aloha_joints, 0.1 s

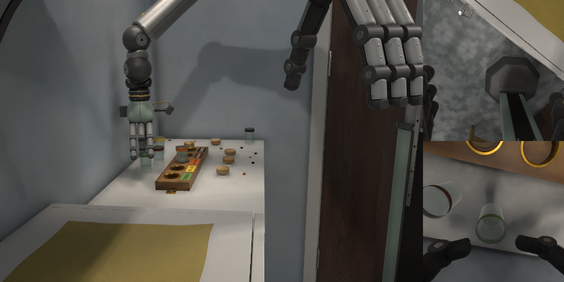R joints 68 62 -109 71 -50 2 27, 461 -529 68, 0 0 -100, 26 96 0, 45, tips 0 -32 128, 23 103 129, 0 30 130, -23 101 131. L joints 107 47 -114 124 -75 4 -105, 433 219 321, 0 0 -100, 0 -100 0, 126, tips 0 76 145, 23 -74 147, 0 -74 147, -23 -74 147. Torso joints 885. Base. Camera 711 522 360, -40 -88 -25, -91 41 -2
[1.875, 0.823, -1.984, 2.168, -1.301, 0.066, -1.831, 1.00, 0.000, 0.076, 0.145, 0.023, -0.074, 0.147, 0.000, -0.074, 0.147, -0.023, -0.074, 0.147, 1.187, 1.089, -1.910, 1.239, -0.869, 0.039, 0.463, 0.35, 0.000, -0.032, 0.128, 0.023, 0.103, 0.129, 0.000, 0.030, 0.130, -0.023, 0.101, 0.131, 0.885, 0.000, 0.000, 0.000]

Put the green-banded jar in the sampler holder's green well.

[1.875, 0.823, -1.984, 2.168, -1.301, 0.066, -1.830, 1.00, 0.000, 0.076, 0.145, 0.023, -0.074, 0.147, 0.000, -0.074, 0.147, -0.023, -0.074, 0.147, 1.152, 1.076, -1.911, 1.218, -0.836, 0.041, 0.460, 0.34, 0.000, -0.031, 0.128, 0.023, 0.103, 0.129, 0.000, 0.029, 0.130, -0.023, 0.103, 0.129, 0.885, 0.000, 0.000, 0.000]
